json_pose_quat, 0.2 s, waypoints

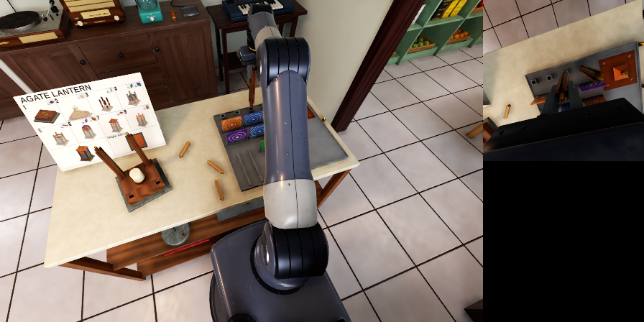R 716 -165 226, 17 -1 -99, 0 -100 1, 20. Base. Camera 8 130 757, 52 -18 -84, -33 -94 0
{"arm": {"position": [0.716, -0.165, 0.226], "rotation": [0.003, 0.996, 0.001, 0.086], "gripper": 0.020}, "base": [0.000, 0.000, 0.000]}

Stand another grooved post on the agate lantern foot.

{"arm": {"position": [0.715, -0.161, 0.237], "rotation": [0.003, 0.996, 0.001, 0.087], "gripper": 0.000}}
